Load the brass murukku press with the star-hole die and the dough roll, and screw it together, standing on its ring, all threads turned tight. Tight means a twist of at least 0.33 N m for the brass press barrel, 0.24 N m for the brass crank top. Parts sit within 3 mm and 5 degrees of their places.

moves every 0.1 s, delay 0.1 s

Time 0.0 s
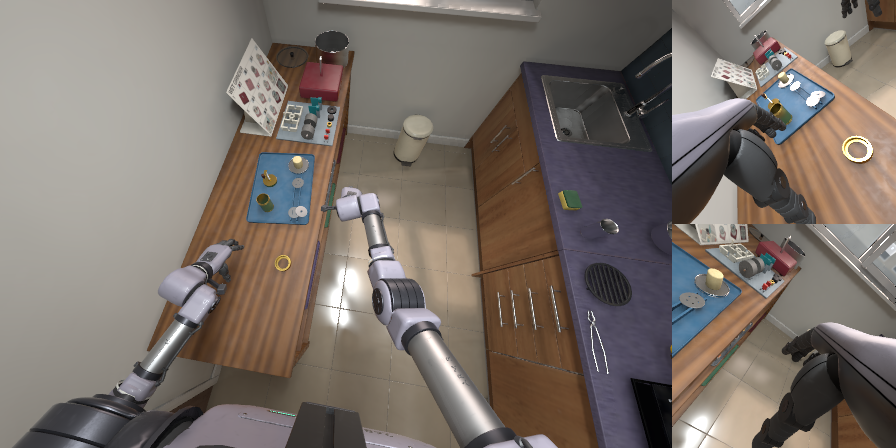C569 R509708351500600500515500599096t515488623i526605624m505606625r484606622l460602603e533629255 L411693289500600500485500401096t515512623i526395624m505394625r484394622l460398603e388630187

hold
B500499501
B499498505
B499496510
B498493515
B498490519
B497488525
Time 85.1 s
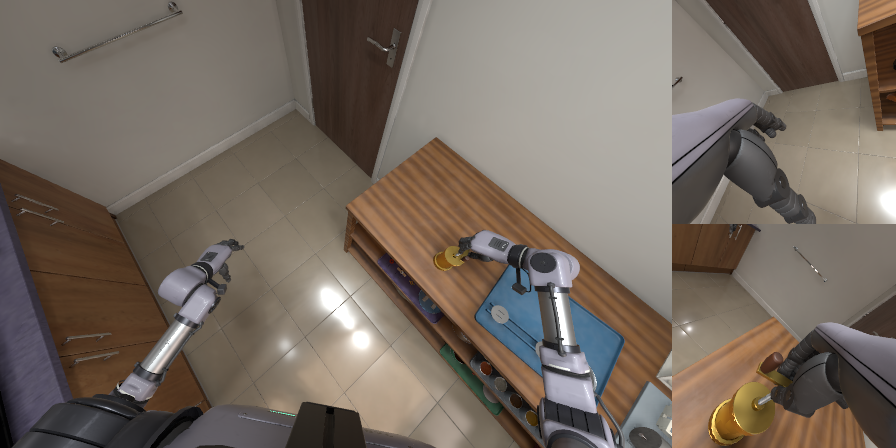C569 R606679295493599513423486562002t516537624i521554625m505555624r488543556l472540551e610630198 L412693289500600500484500401096t515512623i526395624m505394625r484394622l460398603e389629188

R501501501497500502500t500499500i500501500m500501500
R501501502494500503500t499496500i500504500m500505500
R501502502492500503500t499490501i501510501m500510501r500498504l500499503
R501503502490500504500t499488501i501513501m500512501r500497506l500499504
R501504503488500505500t500487501i501514501m500512501r500498508l500499504
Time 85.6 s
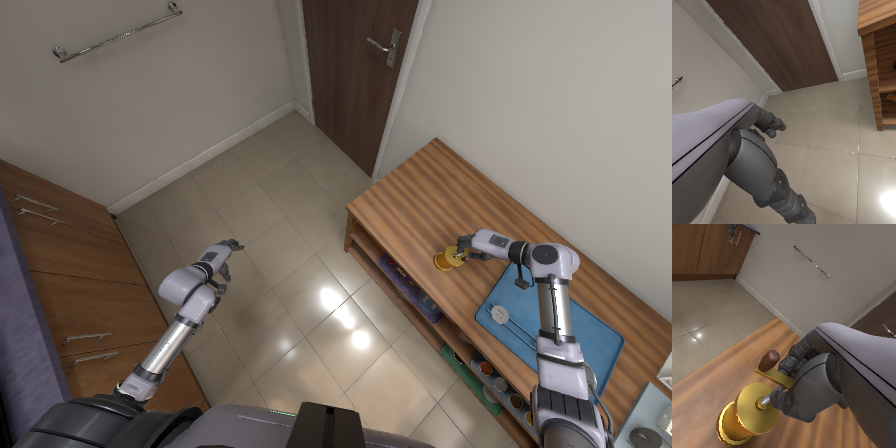C569 R606680295488599501423490563021t515528624i522564625m505565625r488541559l473539553e608632205 L412693289500600500484500401096t515512623i526395624m505394625r484394622l460398603e389629187

R501504504487499506500t500488500i501512500m500511500l500499505
R502505504487499506500t500488500i501511500m500511500r500500504
R502507503487499506500t500489500i501511500m500511500l500499503
R501508503486499506500t500489500i501511500m500511500
R501508503488499505500t500489500i501511500m500511500
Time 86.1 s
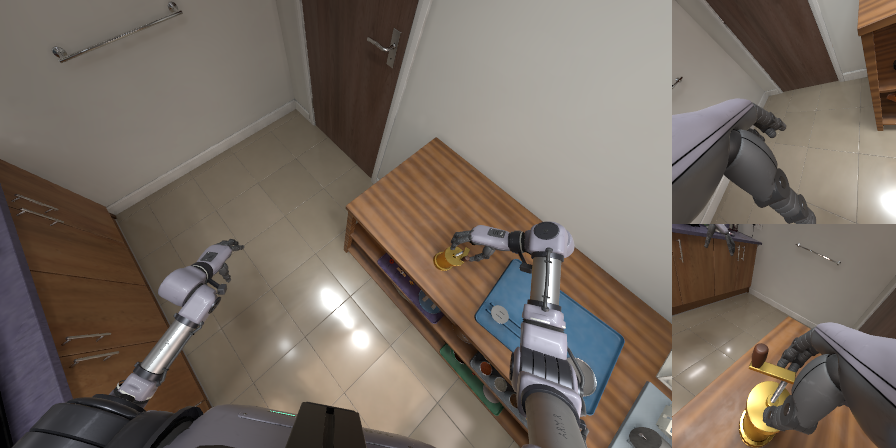C569 R607683296476594477423496564057t515510624i524583626m505582625r489540566l473538559e602631223 L412693289500600500484500401096t515512623i526395624m505394625r484394622l460398603e389629187

R501508503489499505500t500488500i501511500m500511500
R502509502491499504500i501508500m500509500
R501508502493499503500t500496500
R500507501
R499507500
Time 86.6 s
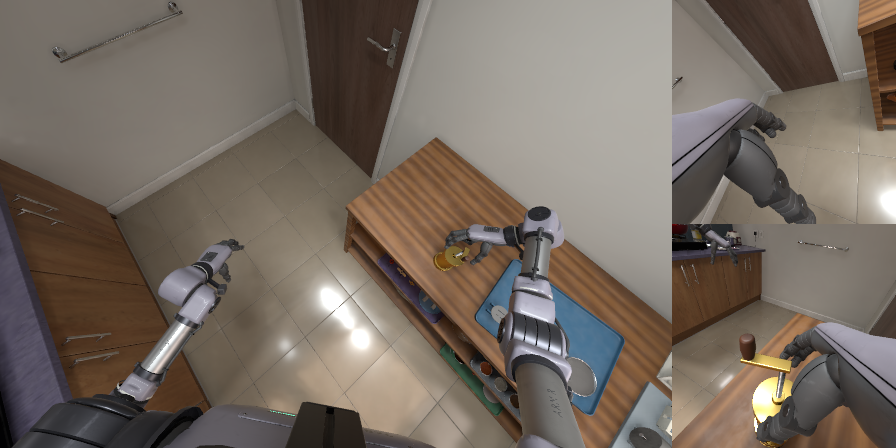C569 R607687297470588463422500563081t515499624i525594626m505595625r489540566l473538559e598627237 L412693289500600500484500401096t515512623i526395624m505394625r484394622l460398603e389629187

R500508499499500499500
R501508500
R500508501
R500510500
R500511500
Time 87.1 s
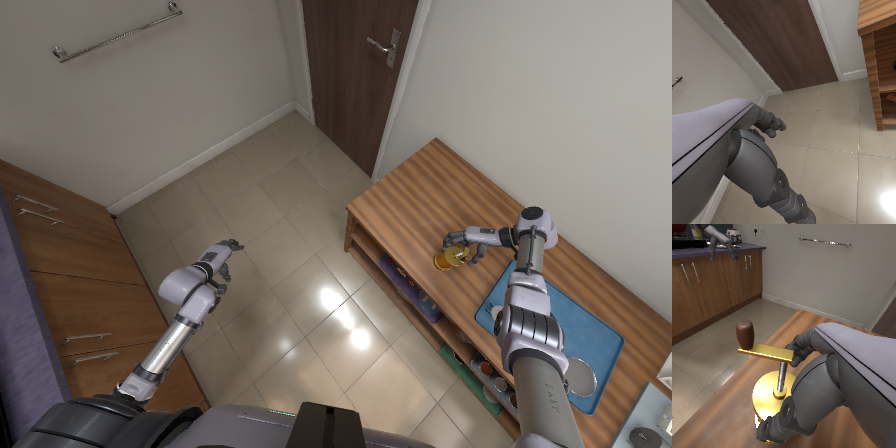C569 R607692296470588462422501563081t515499624i525594626m505595625r489540566l473538559e597626240 L412693289500600500484500401096t515512623i526395624m505394625r484394622l460398603e389629187

R500510501
R500508500
R500506500
hold
hold
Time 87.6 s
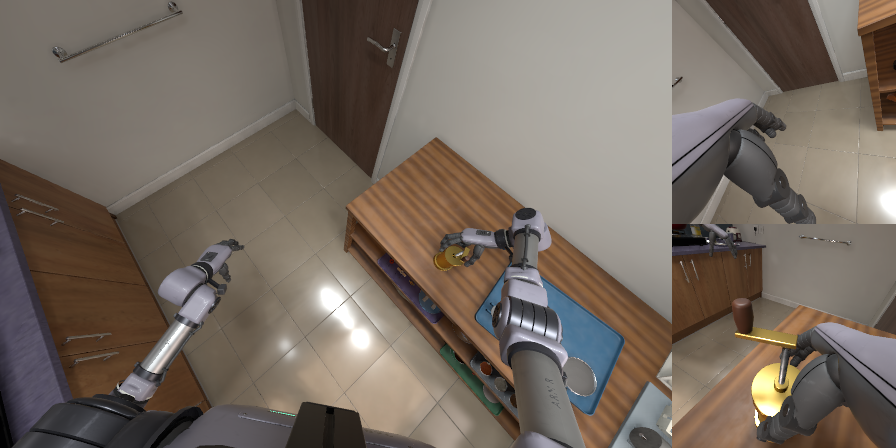C569 R607696296470588462422501563081t515499624i525594626m505595625r489540566l473538559e596624244 L412693289500600500484500401096t515512623i526395624m505394625r484394622l460398603e389629188

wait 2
Rt500503500i500498500m500496500
Rt500504500i500497500m500495500
Rt500504500i500497500m500495500
Rt500504500i500497500m500495501
Rt500504500i500497500m500495500
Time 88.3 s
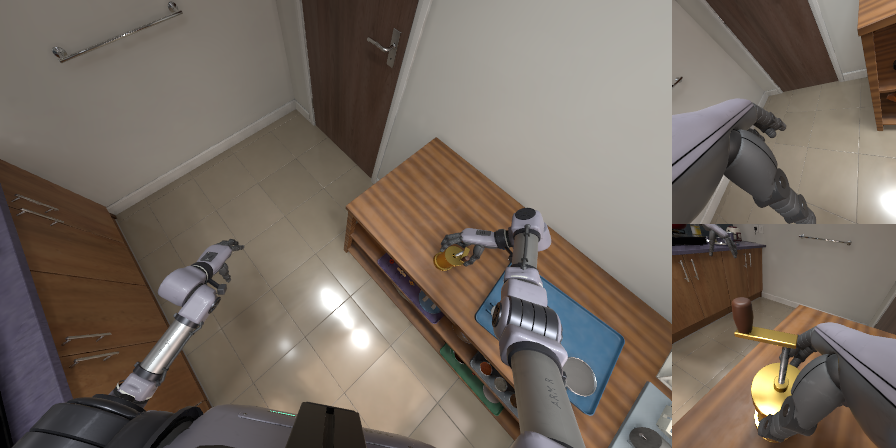C569 R607696297470588462422501563072t515503625i524591626m505589625r489540566l473538559e596624244 L412693289500600500484500401096t515512623i526395624m505394625r484394622l460398603e389629188

Rt500499500i500497500m500495500
Ri500497500m500500499
Ri500497500
Ri500497500m500501500
R501500500500502500500i500497500
R501501500500508500500t500505500i500499500m500497500
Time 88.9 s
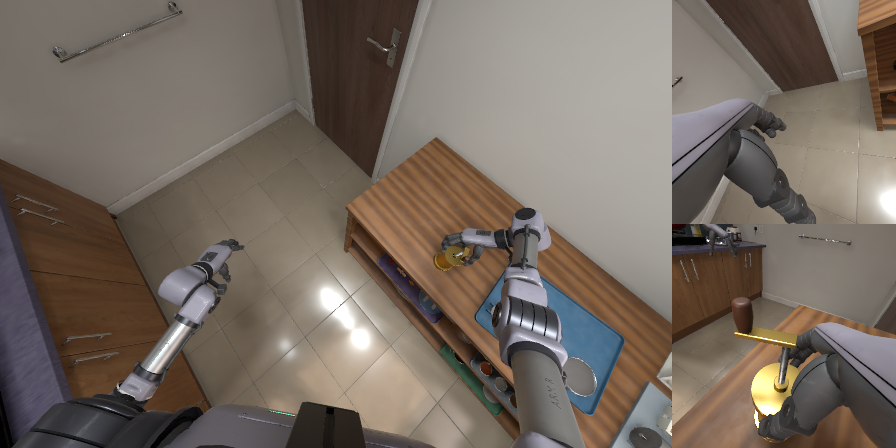C569 R607696297469588463424501565070t515502625i524586626m505588625r489540566l473538559e596624243 L412693289500600500484500401096t515512623i526395624m505394625r484394622l460398603e389629188

R502501499500516500500t501518500i500493500m500491499r500500498l500500499
R503501497500529500500t502530498i499487499m500486498r500500497l500500497
R503501496501539500500t502532497i499484499m500485498r500500497
R502501495501546500500t502532496i499482498m500484497r500500497l500500498
R501502494500549500500r500500497l500500498
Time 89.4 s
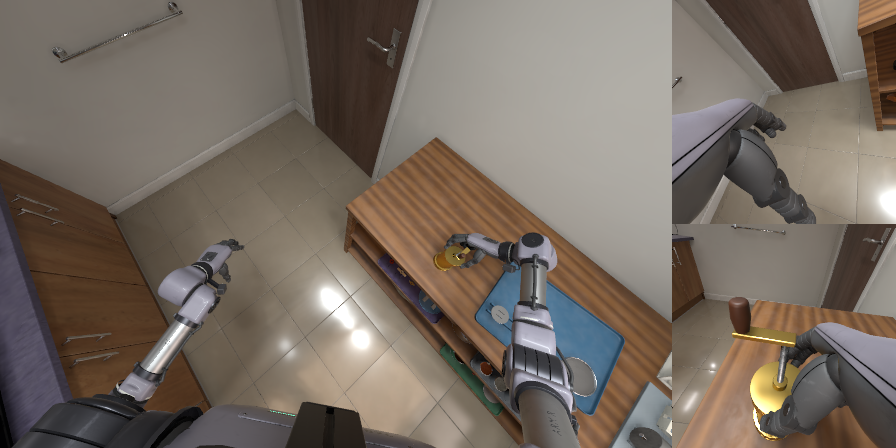C569 R608696296454588489480502598065t514506625i524586626m505586625r489540562l473538556e602635212 L412693289500600500484500401096t515512623i526395624m505394625r484394622l460398603e389629188

R500504494501550500500r500500497l500500498
R499505493501548500500r500501497l500500498
R498505493501546500500
R497506494501544500500r500501498l500501498
R496505494501543500500
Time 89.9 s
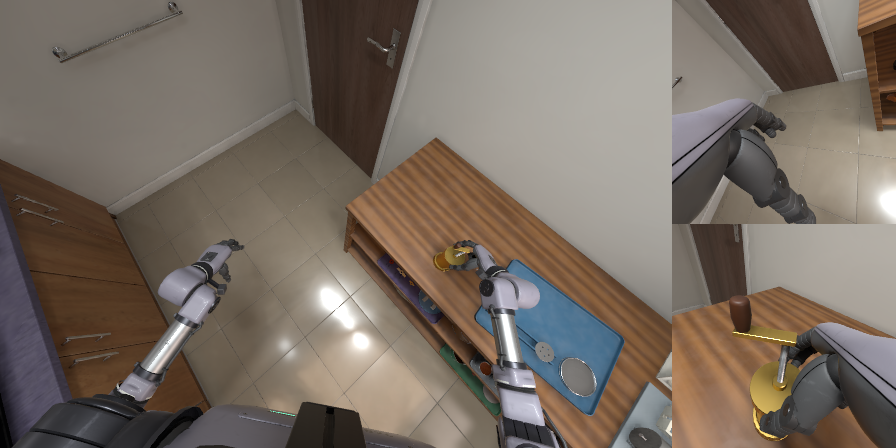C569 R608696296461588526556501583064t515506625i524585625m505585625r488541558l473538553e589643185 L412693289500600500484500401096t515512623i526395624m505394625r484394622l460398603e389629187

R496505495500542500500
R495505496500544499500r500501499l500501499
R495505496500548499500
R494505497500549499500
R494505498499550499500
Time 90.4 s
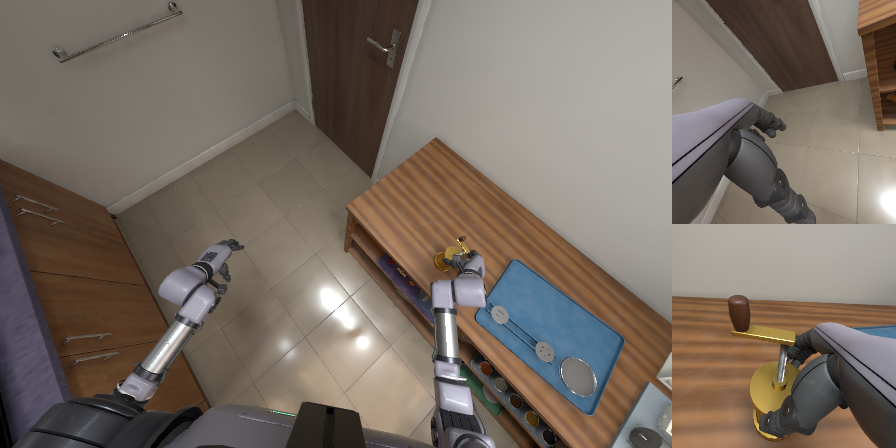C569 R607697295495588548599500511064t516506625i524586625m505585625r488542556l472539552e560652191 L412693289500600500484500401096t515512623i526395624m505394625r484394622l460398603e389629187

R494505499499551500500
R494505500499551500500
R495504501499547499500
R495504501499540499500t500533496r500501499l500501499
R496503501499530500500
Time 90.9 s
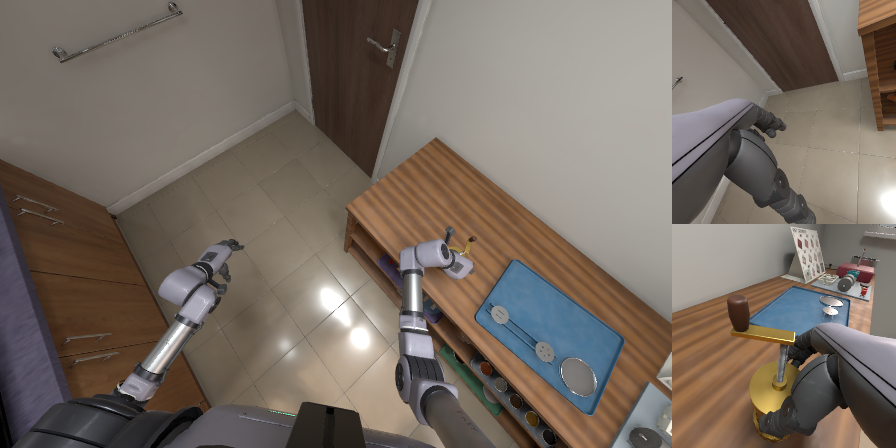C569 R607697295534587535571500430064t516505625i524585625m505585624r488543556l472540551e548650219 L412693289500600500484500401096t515512623i526395624m505394625r484394622l460398603e389629187

R498503500498515500500
hold
hold
hold
R499502499t500518499i499491500m500492499
R500500500499499500500t500502500i500499500m500499500
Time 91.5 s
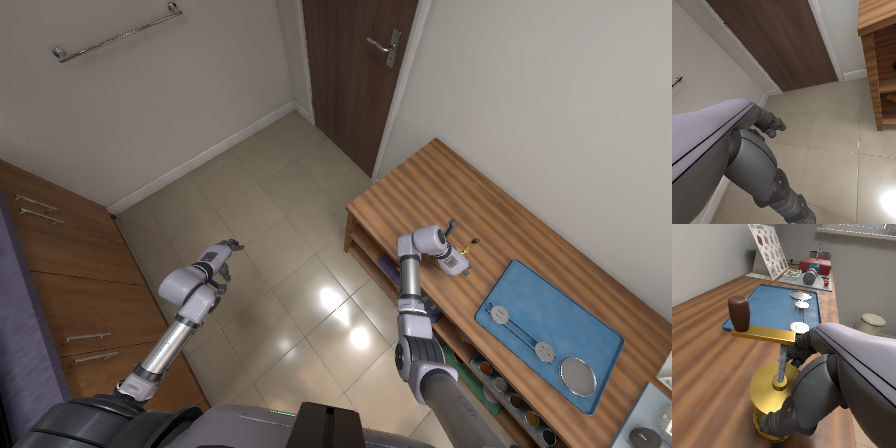C569 R606697295538587530562500421065t515505625i524585625m505585625r488543555l472540551e549649224 L412693289500600500484500401096t515512623i526395624m505394625r484394622l460398603e389629187

R500499500t500499500i500501500m500501500
R500497500499499500500
R501497500500495500500t499500500i500501500m500501500
R501499500501488499500i500501500m500501500
R502502498505474495500t500496500i500504500m500504500
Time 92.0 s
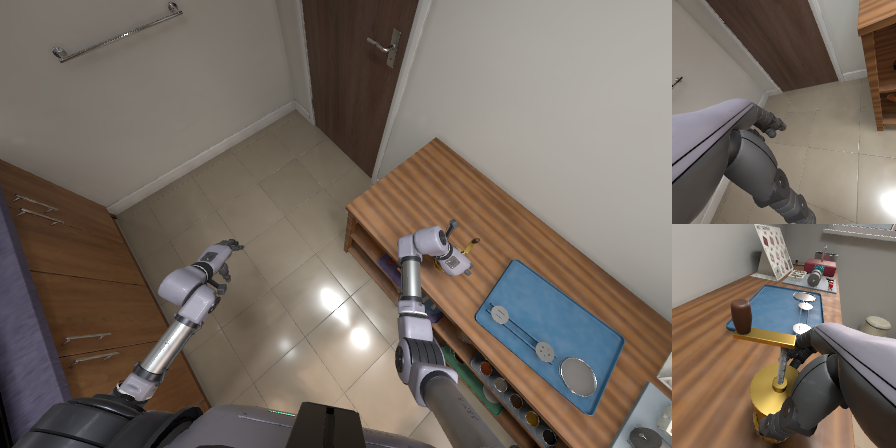C569 R607696295535587533569500427070t515503624i524587625m505587625r488543555l472540551e548650221 L412693289500600500484500401096t515512623i526395624m505394625r484394622l460398603e389629187

R503503496511461492500t500493500i501507500m500509500r500498504l500498504
R504503493516454492500t500495500r500497506l501497505
R504501495519452494500t500499500m500504500r500498507l501498506
R505500498516451498500t500502500r500499506l500499505
R505500499511451501500r500500504
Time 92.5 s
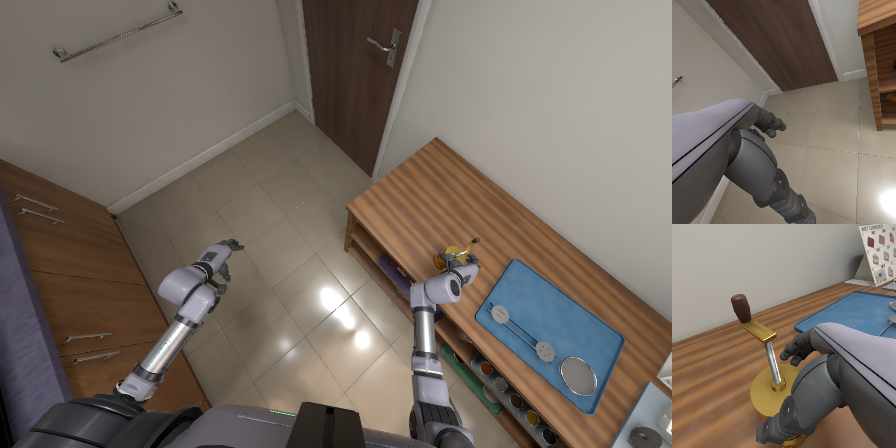C569 R607697295498571571600500502082t515498624i525594625m505596625r489540563l473537557e560651184 L412693289500600500484500401096t515512623i526395624m505394625r484394622l460398603e389629188

R505499500506461501500
R505498501503471501500r500500501
R503499502501476501500
R503499501500478500500r500500501
R503500501499478500500
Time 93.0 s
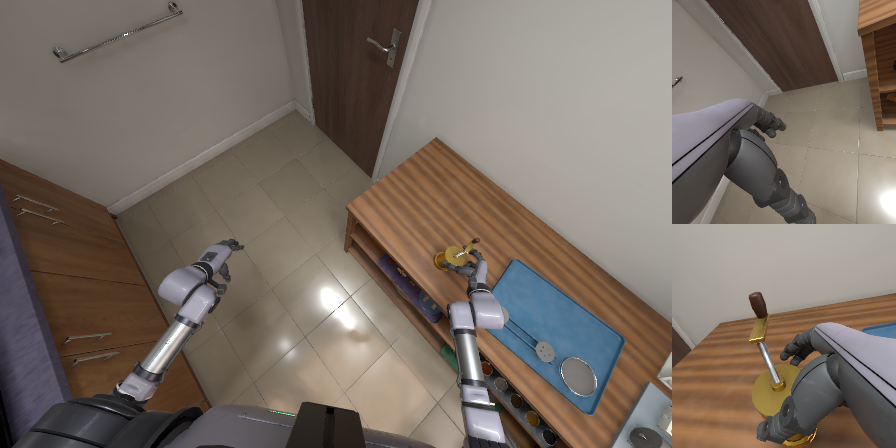C569 R608696295458566562582500557081t515499624i525594625m505595625r489540566l473537559e581645177 L412693289500600500484500401096t515512623i526395624m505394625r484394622l460398603e389629188

R502500502499478500500
R502500503499477500500l500500501
R502501503499475500500
R502500503499474500500
R502499503499472501500
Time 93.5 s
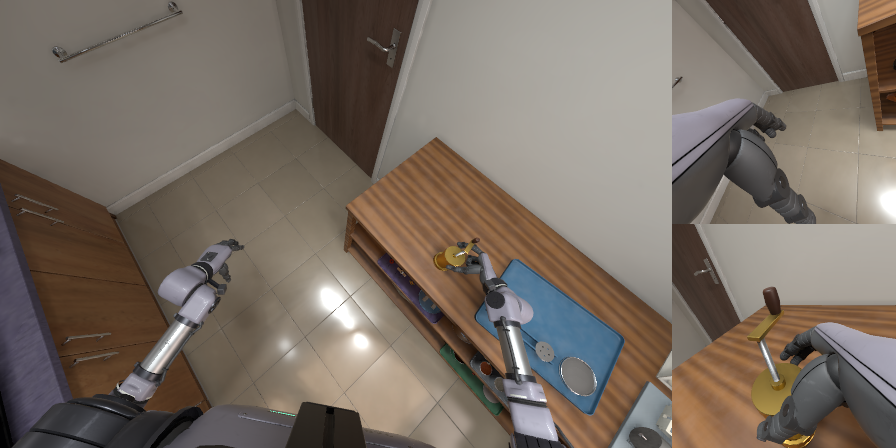C569 R608697296435567537550500587081t515499624i525594625m505595625r489540566l473537560e601636185 L412693289500600500484500401096t515512623i526395624m505394625r484394622l460398603e389629188

R502500504499467501500
R502500506500460500500
R501499507500461500500
R499499505499469501500
R498500502498475501500
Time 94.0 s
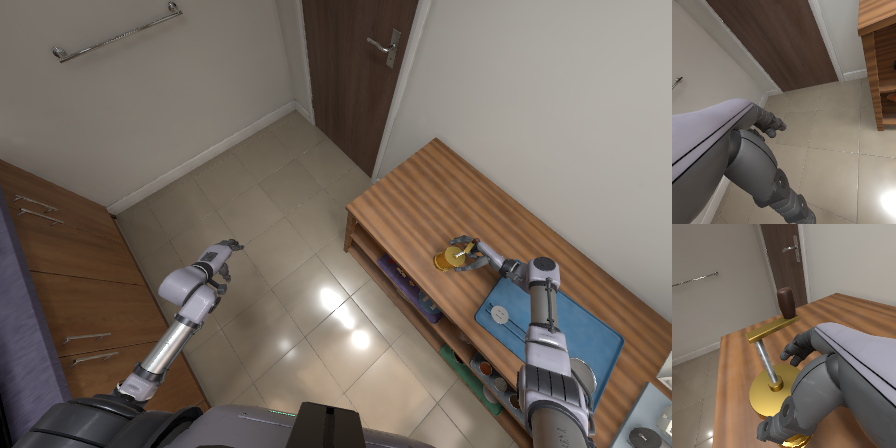C569 R608697297426566492489499599081t515499624i525594625m505595625r489540566l473537560e604631219 L412693289500600500484500401096t515512623i526395624m505394625r484394622l460398603e389629187

R498500500498484500500
R498499500499493500500
hold
R499501499499499500500
hold
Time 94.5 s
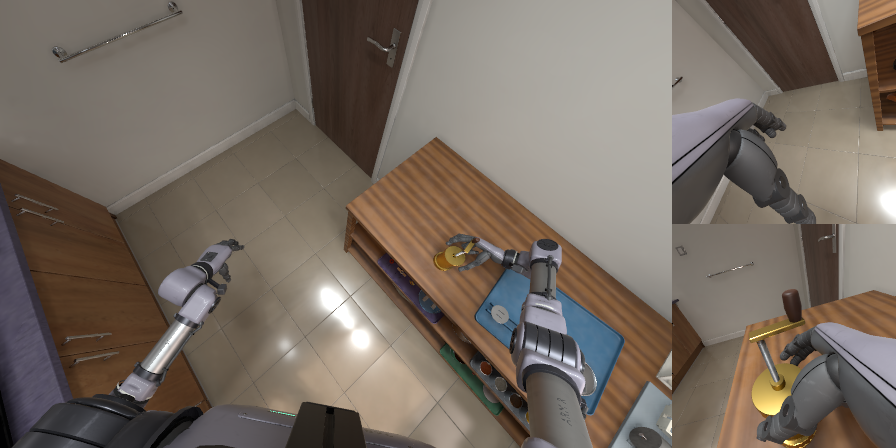C569 R608696296427566481475500597081t515499624i525594625m505595625r489540566l473537560e603626232 L412693289500600500484500401096t515512623i526395624m505394625r484394622l460398603e389629188

hold
hold
hold
R500499501t500502500i500497500m500497501
Rt500504500i500495500m500494501
R500499500t500504500i500495500
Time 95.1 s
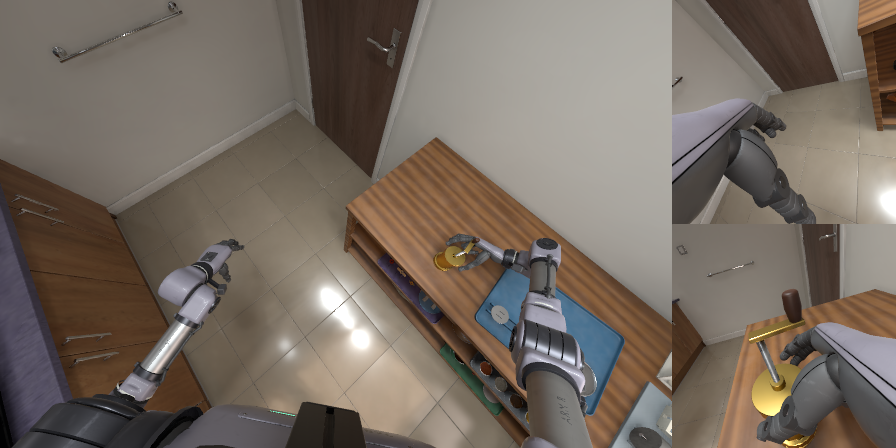C569 R608696297428566480474500597078t515500625i525593625m505594625r489540566l473537560e603626232 L412693289500600500484500401096t515512623i526395624m505394625r484394622l460398603e389629188

Rt500504500i500495500m500495500
R500500500500501500500t500504500i500495500m500495500
Rt500499500i500495500m500495500
Rt500499500i500495500m500499500
Rt501512500i500495500m500495499r500500499l500500499
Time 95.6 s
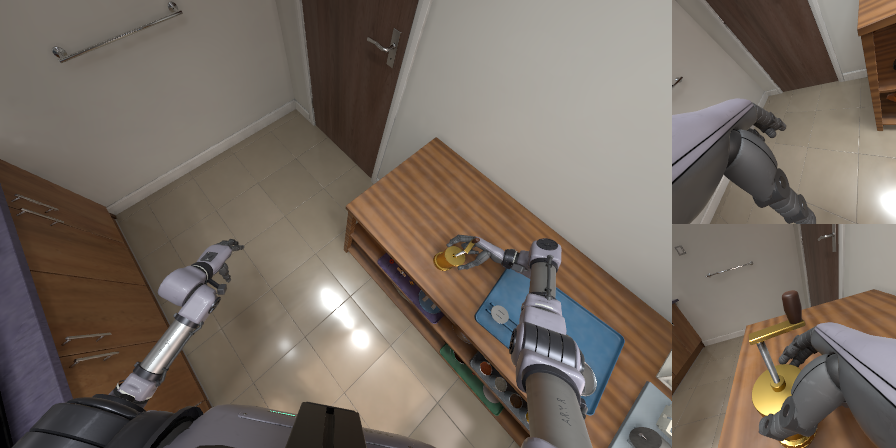C569 R608696297427566481475500597069t515502624i524586625m505587626r489540566l473537560e603627231 L412693289500600500484500401096t515512623i526395624m505394625r484394622l460398603e389629188

Rt502526499i499491500m500490498r500500497l500500497
Rt502536496i499486499m500485497
R501500500500504500500t502534496i499485499r500500497l500500497
R501500500500509500500t502534495i499483498m500483497r500500497l500500498
R501501497500518500500r500500497l500500498
